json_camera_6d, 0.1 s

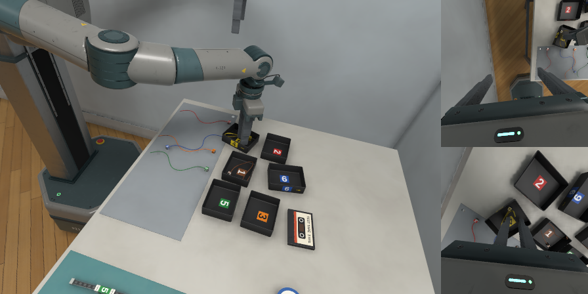R 72 -30 864, -7 72 69, 20 68 -70, 24. L 62 -429 915, -7 72 69, -19 67 -72, 128. Camera 1397, 7 -72 -69
{"right": {"position": [0.072, -0.030, 0.864], "rotation": [0.977, -0.086, 0.193, 0.199, 0.683, -0.702], "gripper": 0.024}, "left": {"position": [0.062, -0.429, 0.915], "rotation": [0.980, 0.180, -0.085, -0.185, 0.667, -0.722], "gripper": 0.128}}

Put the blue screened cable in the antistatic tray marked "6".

{"right": {"position": [0.076, -0.058, 0.839], "rotation": [0.978, -0.086, 0.192, 0.198, 0.684, -0.702], "gripper": 0.024}, "left": {"position": [0.061, -0.429, 0.915], "rotation": [0.980, 0.179, -0.086, -0.185, 0.667, -0.722], "gripper": 0.128}}
